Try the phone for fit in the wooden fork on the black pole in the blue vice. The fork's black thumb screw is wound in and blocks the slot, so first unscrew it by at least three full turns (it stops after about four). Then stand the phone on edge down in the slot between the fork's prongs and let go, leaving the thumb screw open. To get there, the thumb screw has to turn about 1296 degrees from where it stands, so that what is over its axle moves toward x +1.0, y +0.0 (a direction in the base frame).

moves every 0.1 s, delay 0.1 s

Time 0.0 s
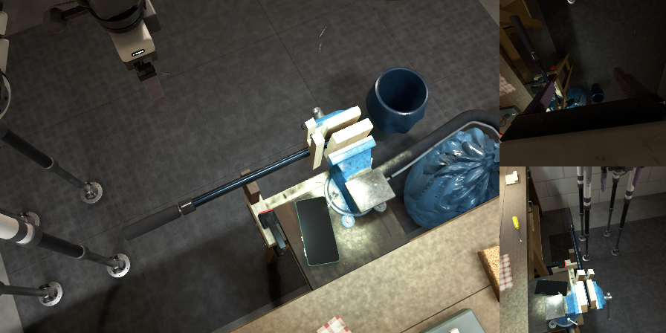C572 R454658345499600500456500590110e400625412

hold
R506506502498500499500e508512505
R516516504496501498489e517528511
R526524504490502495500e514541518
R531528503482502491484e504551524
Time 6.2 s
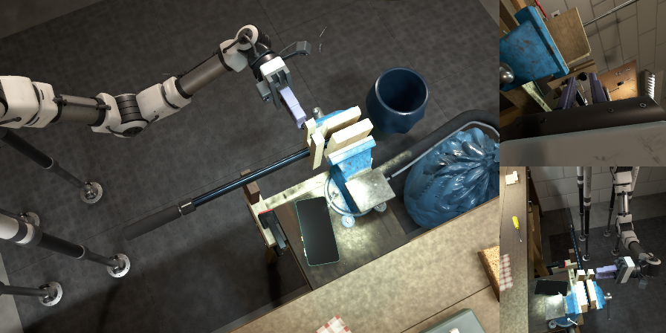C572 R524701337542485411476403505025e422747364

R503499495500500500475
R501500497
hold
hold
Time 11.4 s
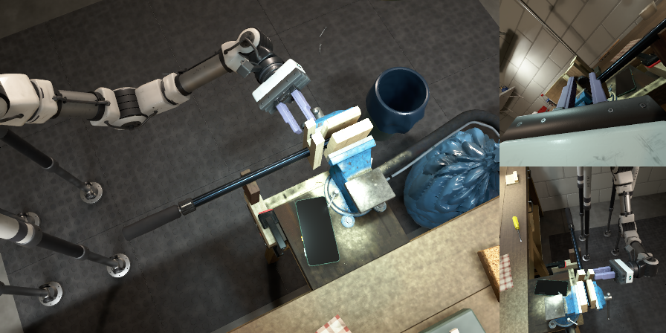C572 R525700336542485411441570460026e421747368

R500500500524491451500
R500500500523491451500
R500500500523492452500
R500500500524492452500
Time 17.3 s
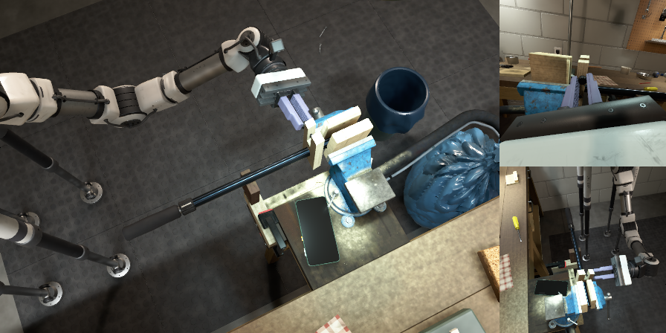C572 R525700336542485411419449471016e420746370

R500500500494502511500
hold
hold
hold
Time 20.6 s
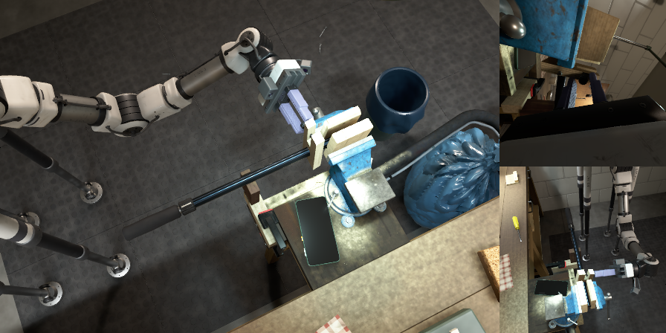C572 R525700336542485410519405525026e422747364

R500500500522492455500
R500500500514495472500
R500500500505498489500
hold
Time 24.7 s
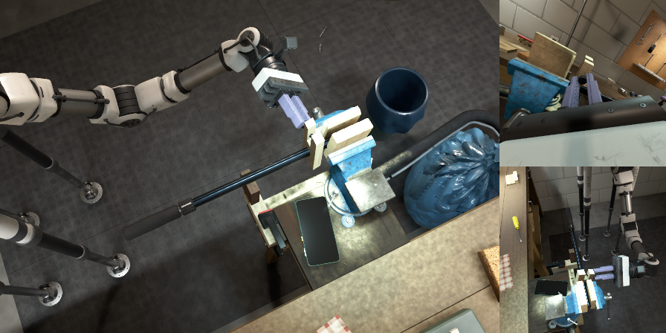C572 R525700336542485411429433478026e420746370

hold
hold
R500500500510497480500
R500500500520493460500
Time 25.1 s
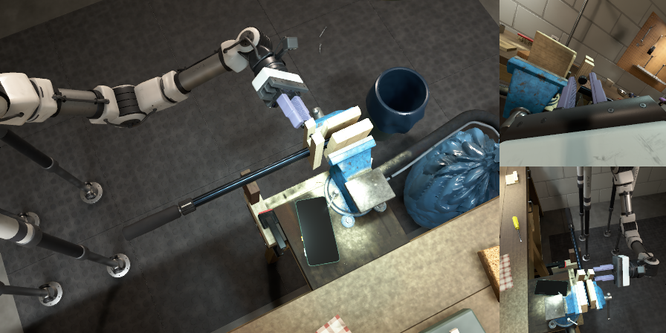C572 R525700336542485411423442473025e420746370

R500500500524491452500
R500500500524492451500
R500500500524492451500
R500500500523492451500
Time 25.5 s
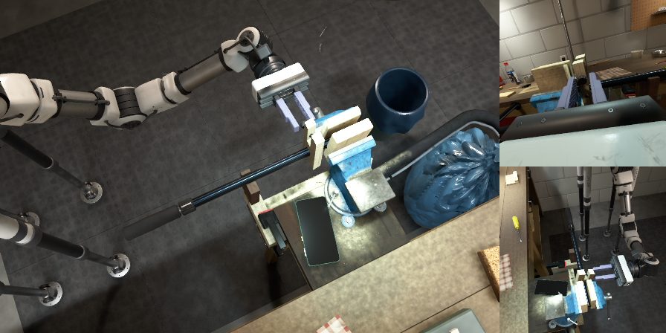C572 R525700336542485411412518456025e421746369

R500500499523492452500e500500500
R500500500524491452500
R500500501524491451500
R500500500524492451500
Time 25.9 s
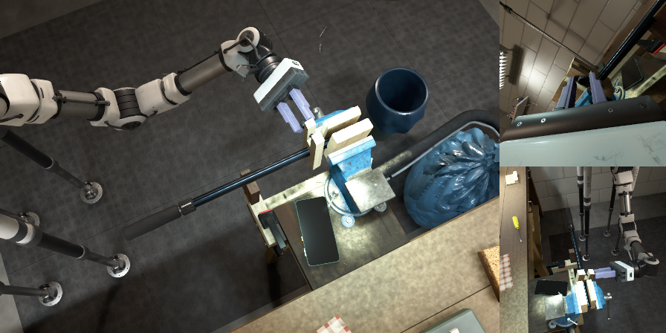C572 R525700336542485411456583465025e421747368

R500500500524492451500
R500500500524492452500
R500500500523492452500
R500500500523491451500
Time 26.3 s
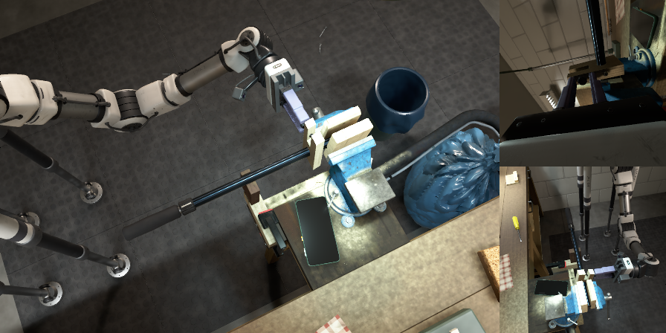C572 R525700336542485410527596496025e421747367

R500500500524491451500
R500500500524491452500
R500500500524492452500
R500500499524492451500
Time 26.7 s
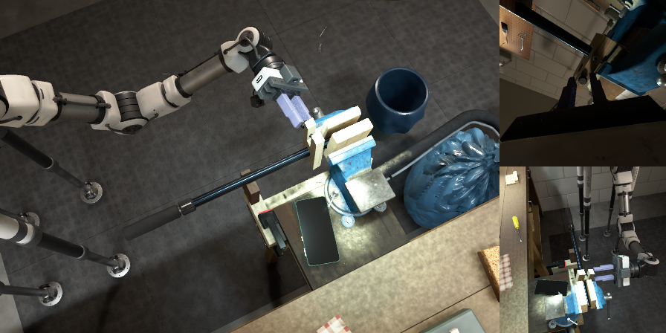C572 R525701336542485411581551530025e422747366

R500500500524492451500e500500501
R500500500523491451500
R500500501523491452500
R500500500524491452500
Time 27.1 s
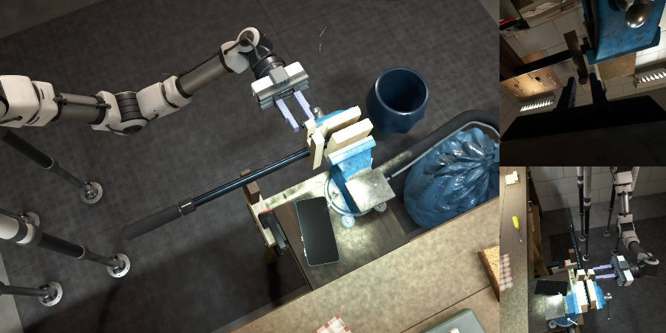C572 R525700336542485411585474545025e422747365

R500500500524492451500
R500500500524492451500
R500500500523492451500
R500500500523491452500
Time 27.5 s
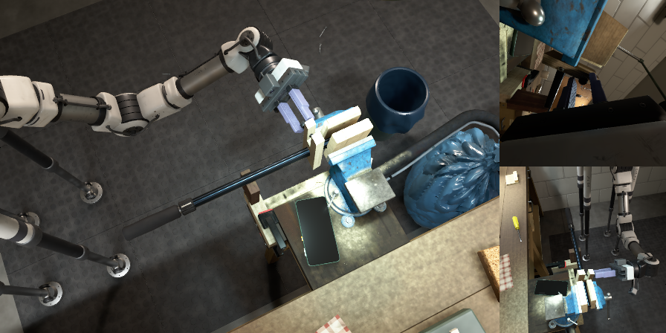C572 R525700336542485410537413532025e422747364

R500500500523491452500
R500500500522492455500
R500500499514495471500
R500500500506498489500
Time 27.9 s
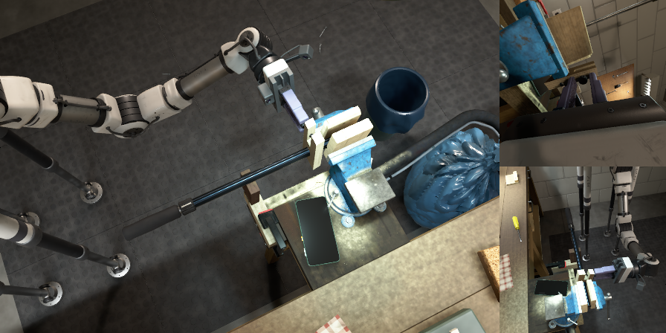C572 R525700336542485411477403506025e422747363

R500500500
R500500500500500500474
hold
hold
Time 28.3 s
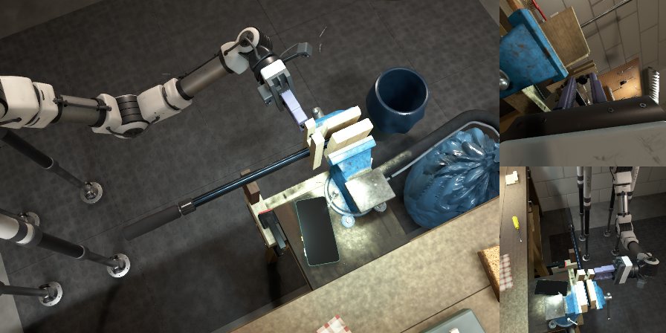C572 R525700336542485411475403505023e422747363

hold
hold
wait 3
R500500500490503520500
R500500500481507540500e498499505
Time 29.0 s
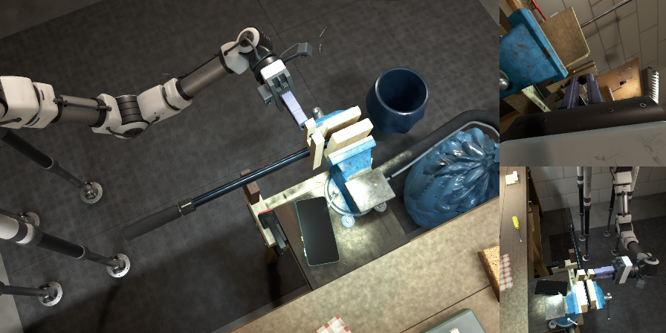C572 R525700336542485411478403506015e422747363

R500500501477509548500
R500501501476509549500
R500501500476508549500
R500501500477508549500
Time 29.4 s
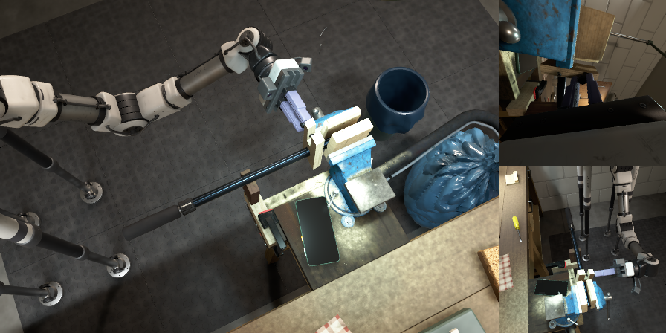C572 R525700336542484411547420536016e422747365

R500501500477509549500
R500501500477509549500
R500501500477509548500
R500501500477509548500
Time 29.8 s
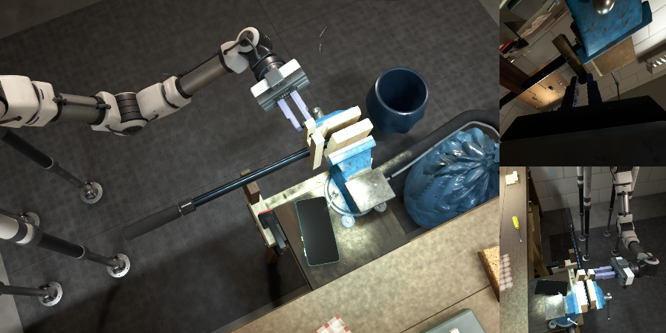C572 R525700336542485411588486544016e422747365

R500501500477509549500
R500501500476509549500
R499501500477509549500
R499501500477509549500e498500505
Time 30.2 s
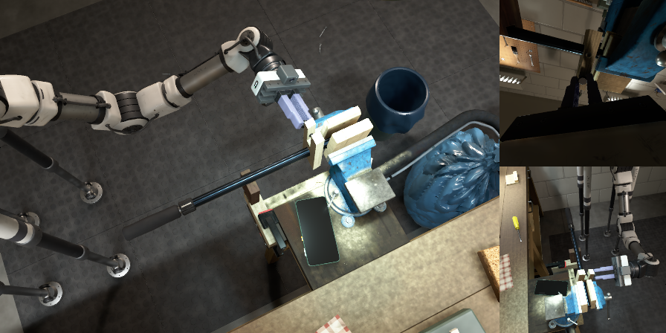C572 R525700337542484411575561525016e422747366

R499501500477509549500
R499501500477508549500
R499500499477508549500
R499500500477509549500
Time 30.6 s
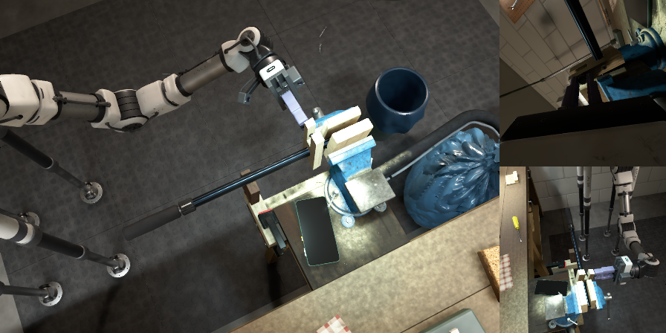C572 R525700337543485411515598491016e421747367

R499500500476509548500
R499500500476509548500
R499500500476509549500
R499500500476509549500
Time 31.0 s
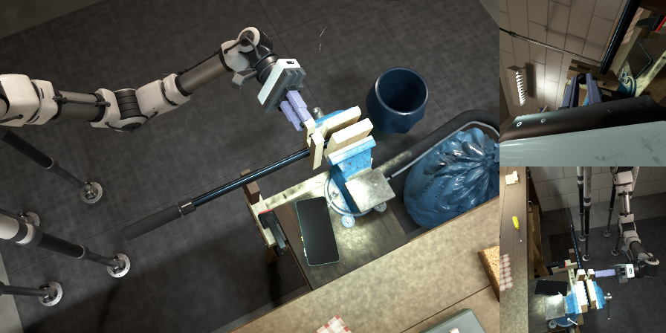C572 R525701337542485411446575462016e421747368

R499499500477508548500e498499506
R499499500477508548500
R500499500476508548500
R500499500476508549500
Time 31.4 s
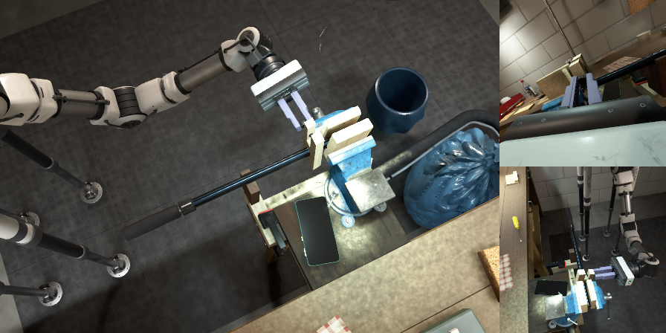C572 R525701337542485411410506457016e420746370

R500499500476508549500
R500499500478507545510
R500499501486504528500
R500499501494501511500
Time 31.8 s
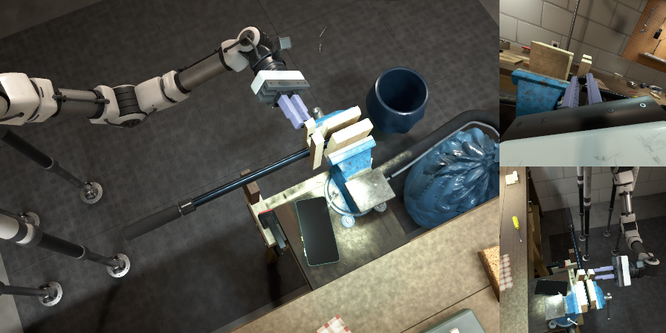C572 R525701336542485410426437476016e420746370

hold
R500500500
hold
hold
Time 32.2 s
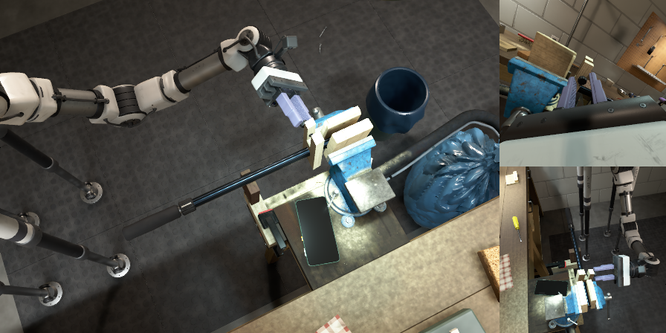C572 R525700337542485411429433478026e420746370

hold
R498500504500500499500
R496500509501500499500
R493495514501500498500
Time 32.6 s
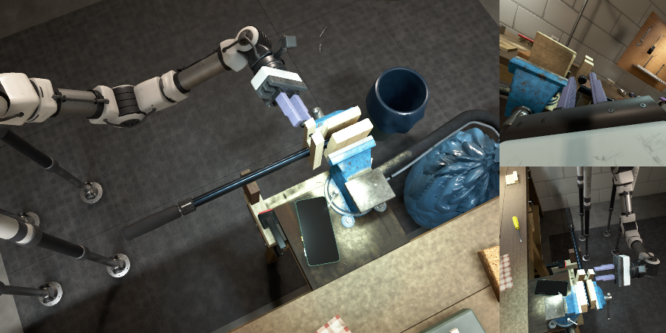C572 R524700338542485411429434477026e419747371

R490487515502500496500
R490473510504499493500
R491461501508499491509
R494453488519499489500
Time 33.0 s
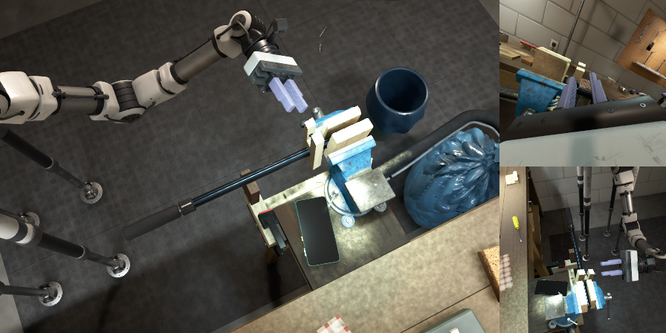C572 R520690342542487410423442473026e421744374

R497452476530499489526
R501461462540502491500e538447528
R505475452545505493534e544433524
R508489445547508496500
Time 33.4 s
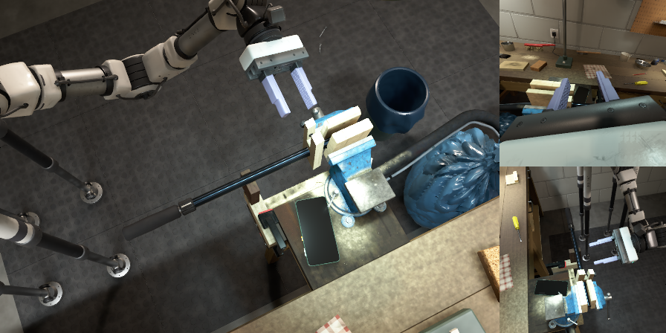C572 R520674328540530413415476453064e437723384

R509502442547511499518
R512516445545513501500
R515528451544515504500
R517541461542516507500
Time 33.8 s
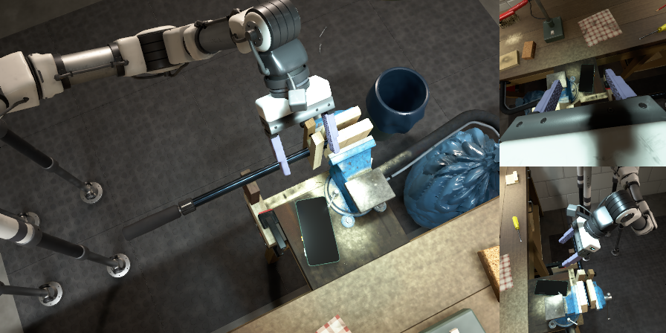C572 R525680305525580446407504464082e455692375

R517550472540516510500
R516557481536514511500e517465443
R514560486530511511500e511479443
R511562490519505508500e505502457
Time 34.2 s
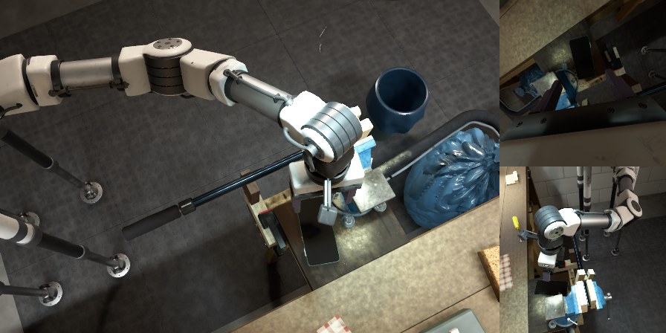C572 R532703296504600492401503487082e463676351

R508562490509500504500e501519474
R505555493502497502500e499523490
R502542496500496500500e498521500
R500526498
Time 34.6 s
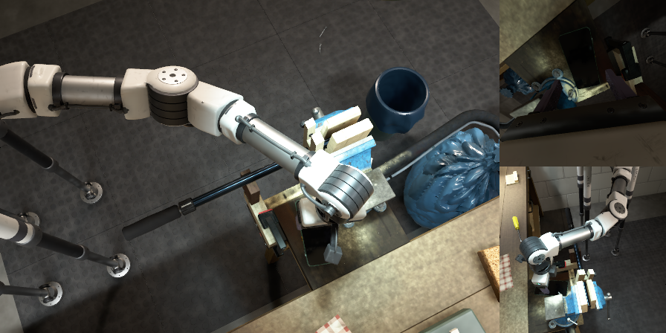C572 R534725293500600500401500485082e463684345

R499515498
R500507499
R500503500
hold
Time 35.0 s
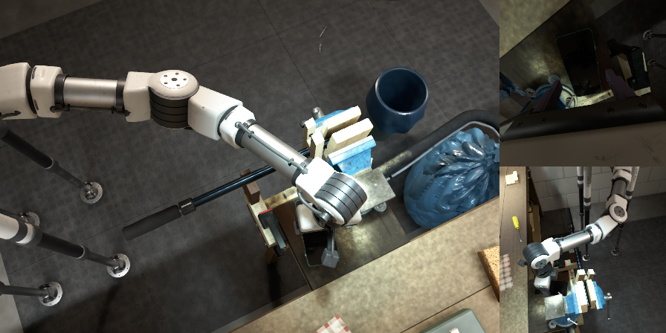C572 R534729293500600500401500484082e462687345

hold
hold
R500505501
R499511502
R499516503500499500500
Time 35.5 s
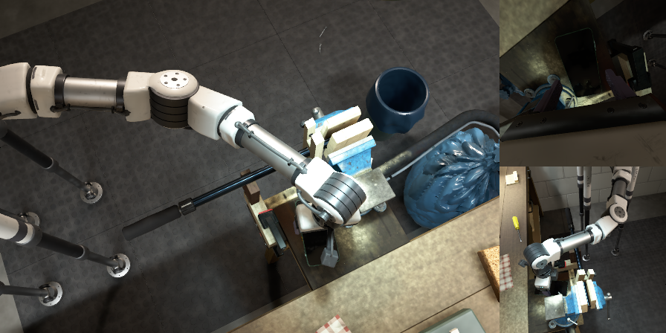C572 R534731293500600500401500484082e462688346

R499517503
R499516502
R499513501
R500511501
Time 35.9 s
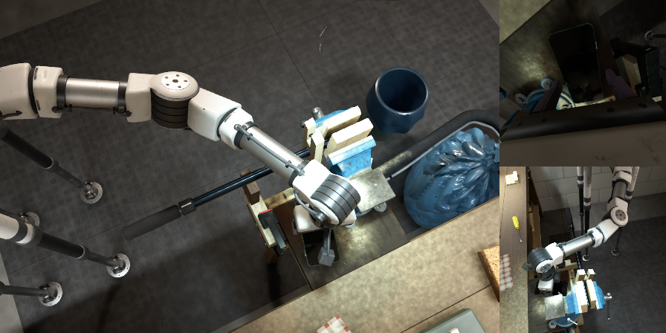C572 R533738294500600500401500484082e461692347

R500508500
R500506500
R500505500
hold
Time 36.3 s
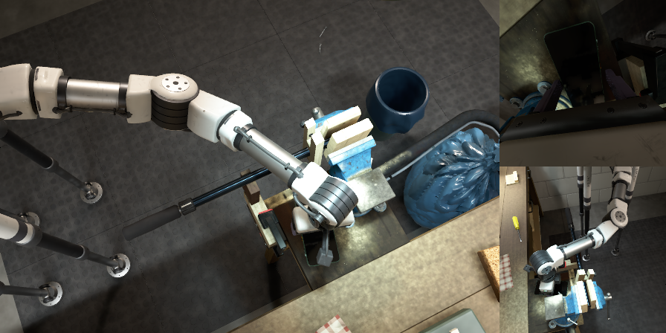C572 R533741294500600500401500484082e461694347

hold
hold
R500501500500499500460
R500501500500499500460
R500501500500500500460
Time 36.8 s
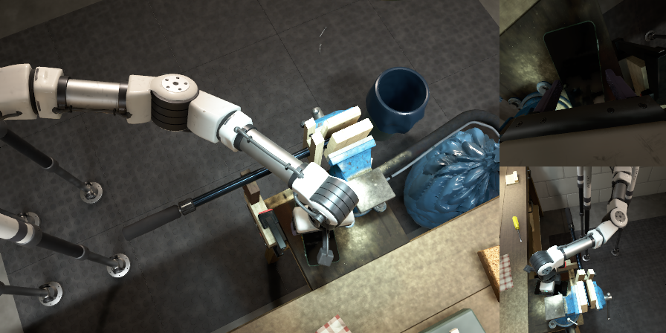C572 R533741294500600500402500483082e461694347

hold
hold
R500501500500500500460
R500501500500500500490
R500501500500500500490
R500501500500500500490
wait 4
R500498500
R499494500
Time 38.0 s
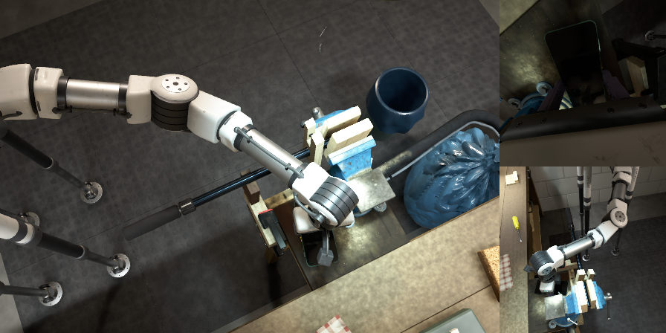C572 R533741294500600500401500483070e461694347

R497488499
R495483499e501491506
R492476500
R489469501
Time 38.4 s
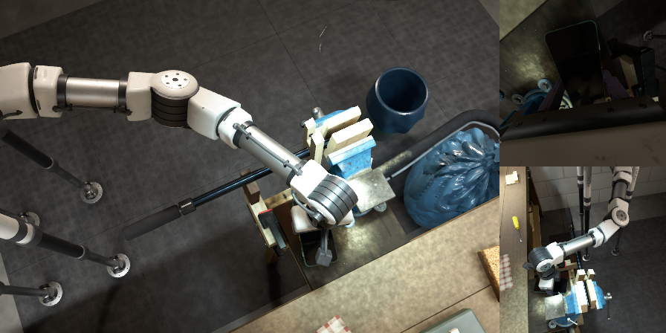C572 R531734294500600500401500483070e461691349

R489461502
R491453504499500499500
R495447505494499497500e500481516
R497447505488498493500e498480529
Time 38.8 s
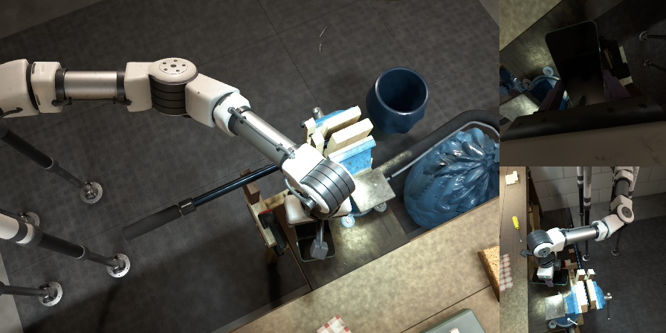C572 R528715295502600496402501482070e462685354

R499450502477496488500e492497543
R499452501468494484500e484521551
R500453503463492483500e479541545
R499453505461492483500e477551533
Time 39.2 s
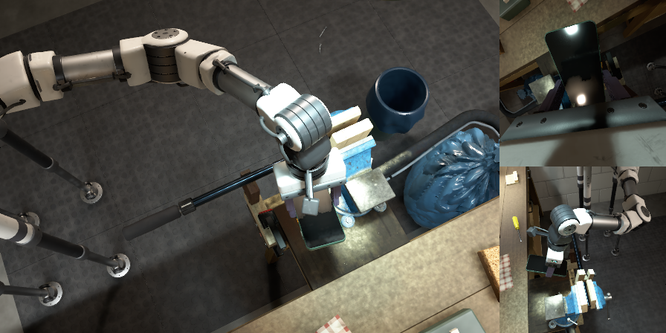C572 R527694296524587458405513471070e456691372

R498454508460493483500e474556524
R498455514460494484500e471557516
R497459522459496485500e469558508
R497464529459497486500e466560499
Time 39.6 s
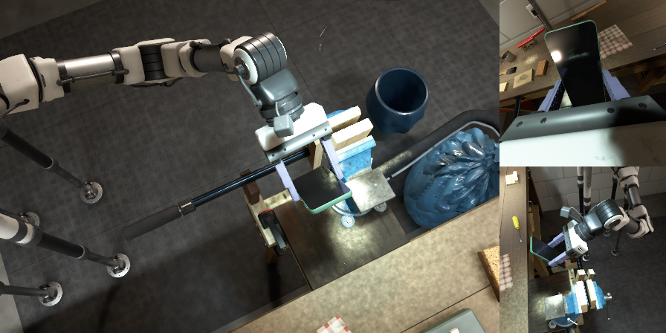C572 R526675301545542421411511455070e444714380

R498473536459498486500e464560489
R498482541461499486500
R497495547467500488500
R496505548475500490500
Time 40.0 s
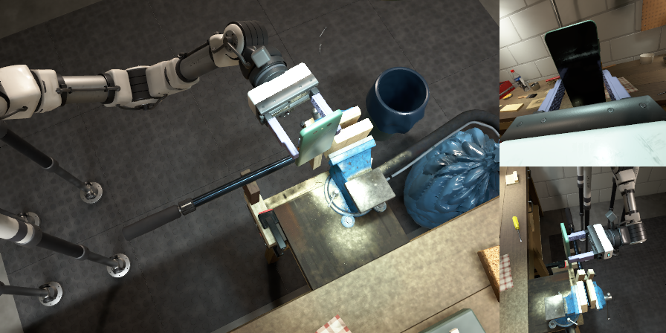C572 R525667319550485415414501450070e430737374

R495512540486500494500
R496515528
R497512516500501500500
R498508507
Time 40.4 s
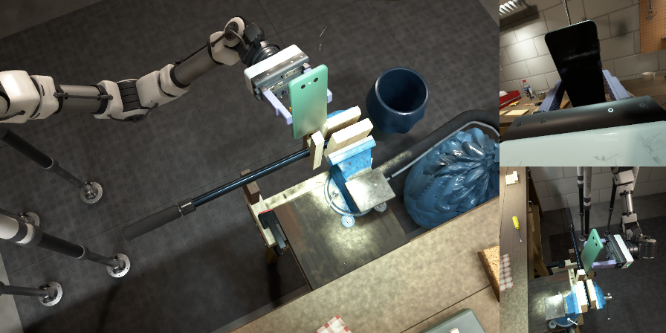C572 R523672332549472417414499449070e423743372

R499504502
hold
R500500500
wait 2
R500502499
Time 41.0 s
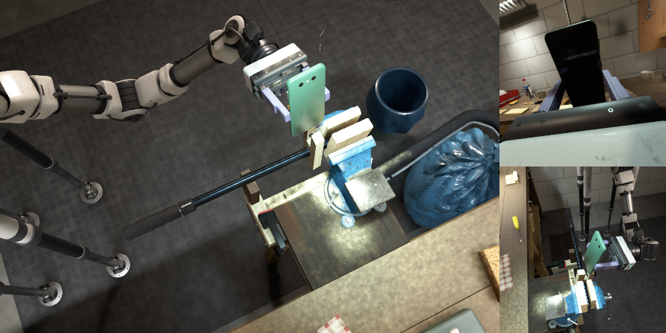C572 R523673333548472417413499450070e423743373

R501505498
R501508497501500501500
R501509497
R501509498
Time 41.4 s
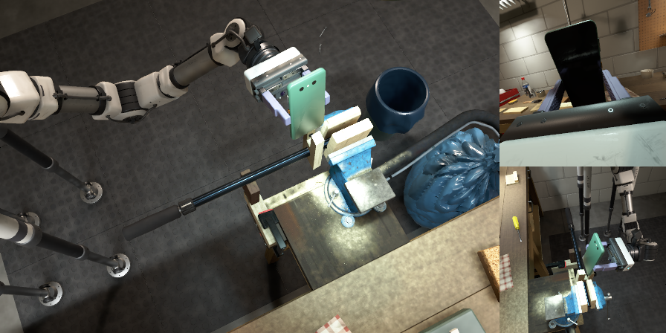C572 R523676332549473417414499450070e422744372

R502510498
R502510497
R502509497
R502509498
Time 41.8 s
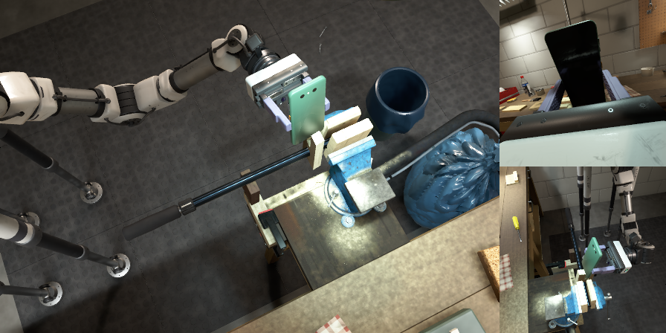C572 R524680331549473417414499450070e421746370

R502509498
R502509498
R502508499
R501507499
